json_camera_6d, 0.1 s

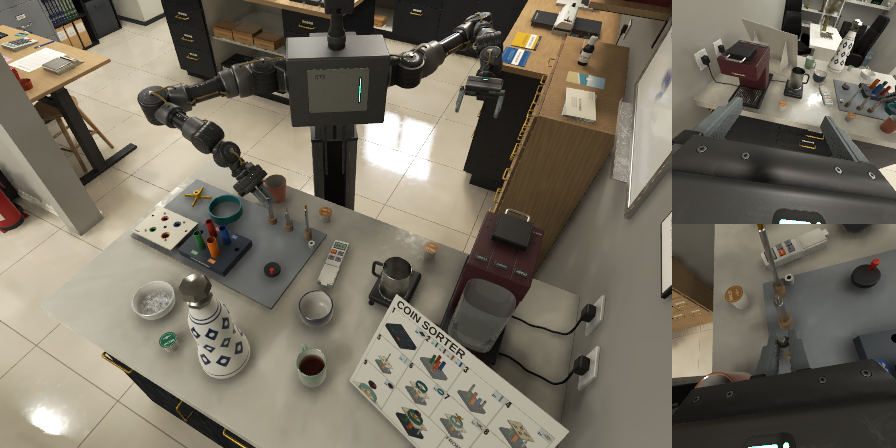R -227 -75 1387, 62 73 29, -48 65 -59, 14. L 455 -366 1313, -34 89 -31, -92 -24 32, 110. Base. Camera 1090, 0 -67 -74
{"right": {"position": [-0.227, -0.075, 1.387], "rotation": [0.618, -0.225, -0.754, -0.481, 0.650, -0.588], "gripper": 0.014}, "left": {"position": [0.455, -0.366, 1.313], "rotation": [-0.213, -0.395, -0.894, -0.915, -0.240, 0.324], "gripper": 0.110}, "base": [0.000, 0.000, 0.000]}

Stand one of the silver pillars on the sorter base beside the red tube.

{"right": {"position": [-0.234, -0.092, 1.366], "rotation": [0.609, -0.213, -0.764, -0.504, 0.641, -0.579], "gripper": 0.000}, "left": {"position": [0.455, -0.366, 1.313], "rotation": [-0.213, -0.395, -0.894, -0.915, -0.240, 0.324], "gripper": 0.110}, "base": [0.000, 0.000, 0.000]}
